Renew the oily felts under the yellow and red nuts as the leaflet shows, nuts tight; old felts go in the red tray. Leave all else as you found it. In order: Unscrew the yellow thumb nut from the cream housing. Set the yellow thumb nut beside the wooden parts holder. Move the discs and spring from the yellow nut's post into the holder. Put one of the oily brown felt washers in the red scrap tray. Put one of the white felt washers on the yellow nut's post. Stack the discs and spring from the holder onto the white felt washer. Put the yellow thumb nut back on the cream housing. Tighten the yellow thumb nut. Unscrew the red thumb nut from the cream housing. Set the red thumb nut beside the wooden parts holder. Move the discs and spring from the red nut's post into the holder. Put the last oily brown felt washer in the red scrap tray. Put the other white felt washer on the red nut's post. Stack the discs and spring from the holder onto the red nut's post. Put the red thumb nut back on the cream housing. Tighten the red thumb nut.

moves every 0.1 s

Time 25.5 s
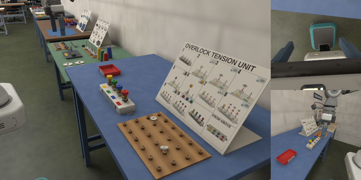C526 R405555515501600500560500420110e350471444

R500500500500500500460
R504502499500508500460
R511506497500520500460
R520512494500532500460
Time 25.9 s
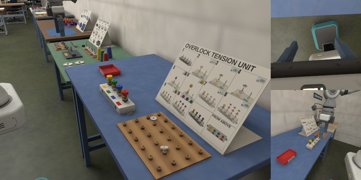C526 R408556515501600500548500412090e351471445

R528517492500543500460
R534520490500548500460
R536521490500550500466
R536522490500550500500
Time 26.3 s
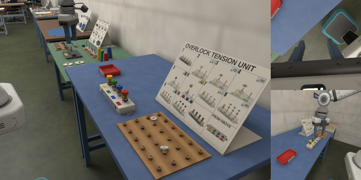C526 R421564511500600500481500402054e358472451

R537522490500550500500
R537522489499550499500
R537522489499550499500
R537522490500550499500
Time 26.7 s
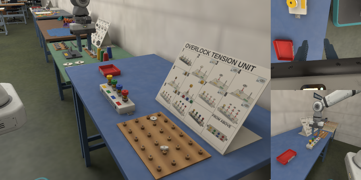C526 R438574506500600500419500442038e370475458

R536523490500550500500
R536524490499549500500
R536524490499549499500
R534523490499550499500
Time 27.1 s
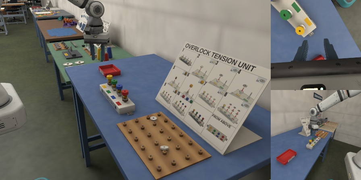C526 R453585502499600500401499513038e383480462

R531522491500550499500
R524520493500545499500
R516516495499536499500
R509511497499523499500
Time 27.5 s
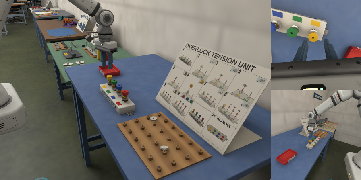C526 R465594498500600500433500574038e394485464

R503507499
R500503500500502500500
R499501500
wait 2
R500500500
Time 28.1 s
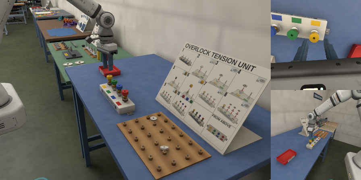C526 R465596498500600500436500577038e395486465

R500504500
R501508499
R503513499
R503516499
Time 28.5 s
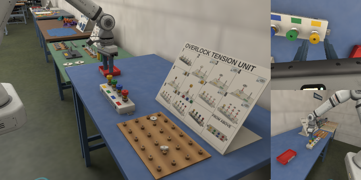C526 R466599498500600500436500577038e397487466

R502515499
R502512499
R501513499501501499500
R501515500
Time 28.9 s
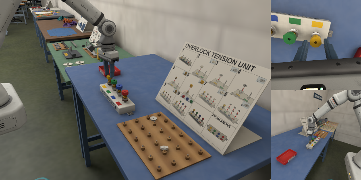C526 R467605498500600500437500577038e400489467

R500512500500500500500
R500506500
hold
hold
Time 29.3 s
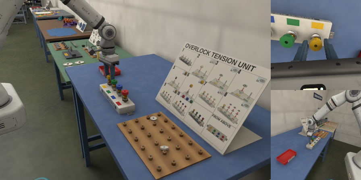C526 R467609498500600500437500577038e401491467

R500500500500500500463
hold
hold
hold
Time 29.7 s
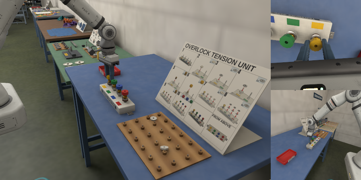C526 R467609498500600500437500577028e402491467

hold
hold
R499500500500477500500
R500500500500454500500
R500500500500446500500
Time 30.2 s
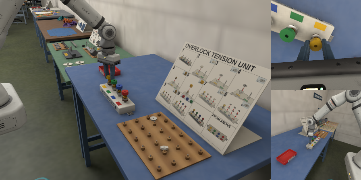C526 R467609498500600500420500560027e401491468

R500500500501445501500
R500500500501445501500
R500500500500445501500
R500500500500445501500
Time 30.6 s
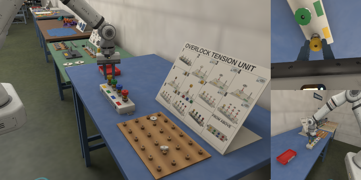C526 R466609498500600500404500473027e401491468

R500499500501445501500
R500499500500445501500
R500499500500445501500
R500499500500445501500
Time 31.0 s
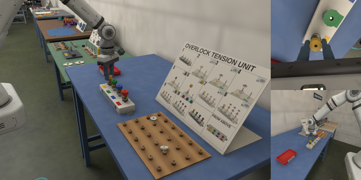C526 R466609498500600500455500411027e401491467

R500499500500445501500
R500499500500445501500
R500499500500445500500
R500499500500445500500
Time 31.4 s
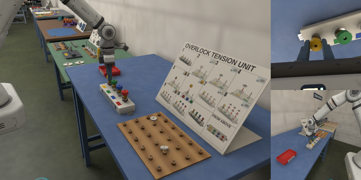C526 R466609498500600500536500407027e401490467

R501499500501445501500
R501499500501445501500
R501499500501445500500
R501499500501445500500
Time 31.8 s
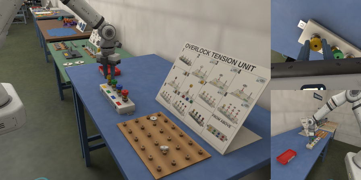C526 R466609497500600500593500463027e401491467

R501499501501445501500
R500499501501445501500
R500499501501446501500
R500499501501445501500
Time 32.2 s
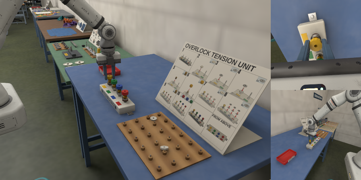C526 R467609497500600500590500543027e401491467

R500499501501445501500
R500499501501445501500
R500499501500445501500
R500499501500445500500
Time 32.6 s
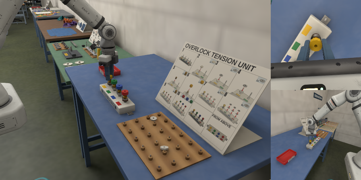C526 R467608498500600500529500596027e401491467

R500499501501449500500
R500499501500468500500
hold
hold
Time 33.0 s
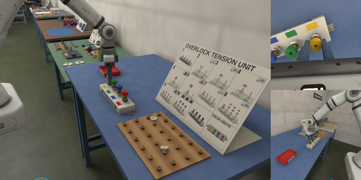C526 R467608498500600500480500598027e401491467

R500499500500500501500
hold
hold
R500499500500501500515
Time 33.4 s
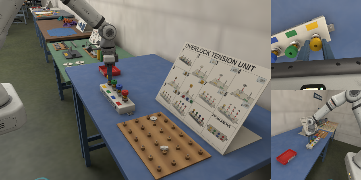C526 R467608498500600500480500598027e402491467

R500499500501505500511
R499499500500522500500
R499500500500542500500
R499500500500551500500
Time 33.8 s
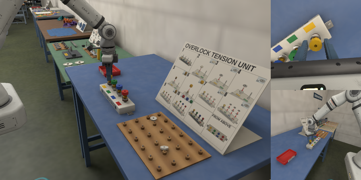C526 R467608498500600500513500599038e401491467

R499500499500553500500
R500500500499553500500
R500500500499553500500
R500500500500553500500
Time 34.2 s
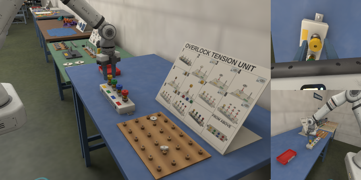C526 R467608498500600500574500568038e401491467

R500500500500553500500
R500500500500553500500
R500500500499553500500
R500500499499554500500
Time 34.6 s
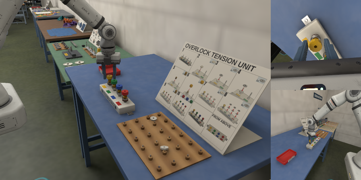C526 R467608498500600500599500484038e401491467

R499500500500554500500
R499500500500553500500
R500499500500553500500
R500500500500553500500
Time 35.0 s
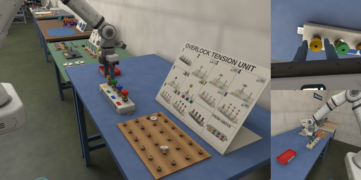C526 R467608498500600500557500418038e401491467

R500500500500553500500
R500500500499553500500
R500499500499553500500
R500500500500553500500
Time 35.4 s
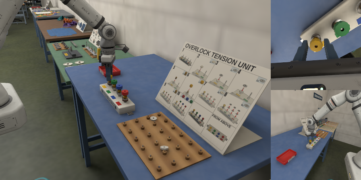C526 R467608498500600500481500402038e401491467

R500500500500553500500
R500500500500553500500
R500500500500552500500
R500500499500542500500
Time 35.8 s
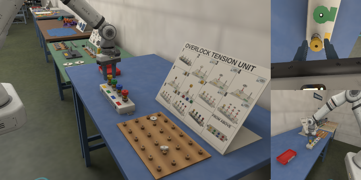C526 R467609498500600500422500437038e402491467

R500499499499530500500
R500499500499516500500
R500500501500505499500
hold
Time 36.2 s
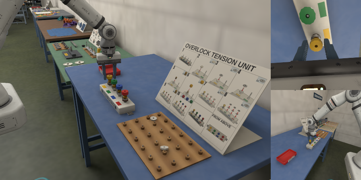C526 R467608498500600500404500471038e401491467

R499500500500500500478
hold
hold
hold
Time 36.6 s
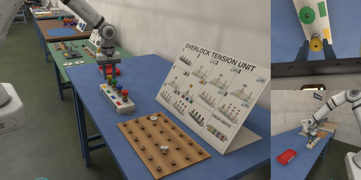C526 R466609498500600500404500471029e401491467

hold
hold
hold
hold
R500499500500497500500
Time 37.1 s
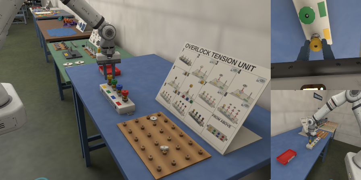C526 R466609498500600500404500470027e401491467

R500499500500479500500
R500499500501459500500
R500499500501450500500
R501499500501449500500
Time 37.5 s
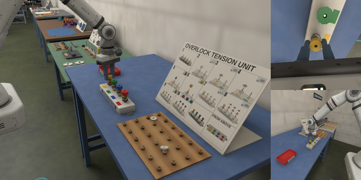C526 R466609498500600500438500422027e401491467

R501499500501449500500
R501499500501449500500
R501499500501449500500
R501499500501449500500
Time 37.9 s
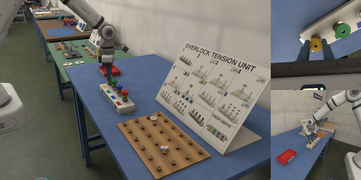C526 R466609498500600500500500400027e401491467

R501499500501449500500
R501499501501449501500
R501499501501449501500
R501499501501449500500
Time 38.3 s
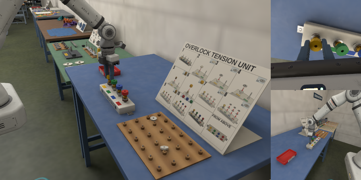C526 R466608498500600500570500428027e401491467

R501499501501449500500
R501499501501449500500
R500499501501449501500
R500499501501449501500
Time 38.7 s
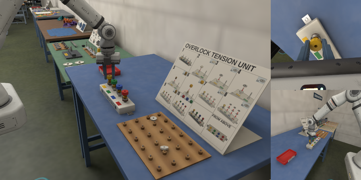C526 R467608497501600500600500506027e401491467

R500499501501449501500
R500499501501449501500
R500499501501449501500
R500499501500450501500
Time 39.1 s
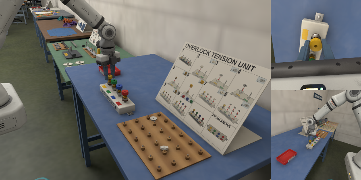C526 R467608498500600500567500574027e401491467

R500499501500450501500
R499499501500449501500
R499499501500449500500
R499499501500452501500
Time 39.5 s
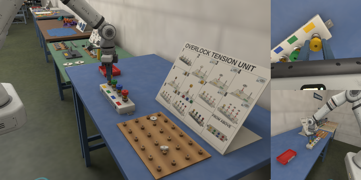C526 R467608498500600500498500600027e401491467

R499499500500470501500
R499499500500489500500
hold
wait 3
R499499500500501500514
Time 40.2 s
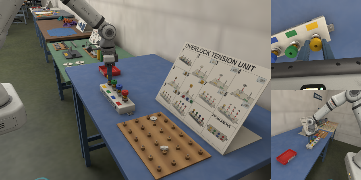C526 R467608498500600500480500598027e401491467

R499499500500505500511
R499499500500523500500
R500500500500542500500
R501500500500551500500
